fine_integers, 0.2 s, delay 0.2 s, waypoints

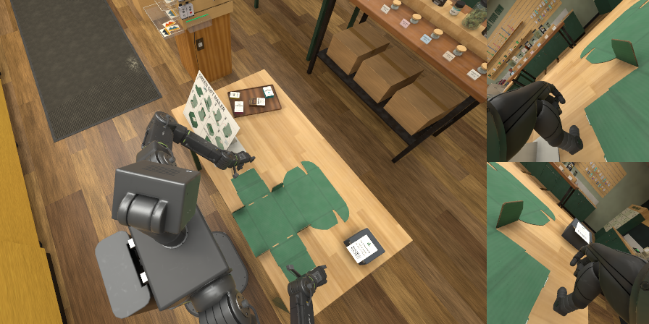R 426 -287 76, 11 -1 -99, 99 -8 11, 28, tips 13 11 91, 13 68 92, 5 37 62, -8 34 56, -18 33 50. L 434 288 75, 11 0 -99, -99 -6 -11, 29, tips 14 -11 91, 13 -68 91, 5 -37 62, -8 -34 56, -18 -33 50. Base. Camera 132 -170 1219, 23 38 -90, 87 -50 1
42586,-28704,7614,22522,20756,1138,2805,1306,1144,9057,1308,6750,9160,506,3668,6223,-833,3362,5561,-1816,3306,5047,43378,28771,7546,-22275,21020,-1150,2924,1361,-1056,9080,1298,-6815,9106,501,-3665,6227,-842,-3361,5561,-1829,-3289,5036,0,0,0

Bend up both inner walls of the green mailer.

43077,-29804,4389,22684,20547,1010,2907,1312,1150,9056,1287,6709,9143,508,3687,6218,-839,3370,5563,-1770,3261,5029,43861,29924,4365,-22371,20884,-1091,3018,1349,-1065,9079,1287,-6749,9154,503,-3679,6216,-842,-3361,5567,-1777,-3310,4986,-14,-19,-2
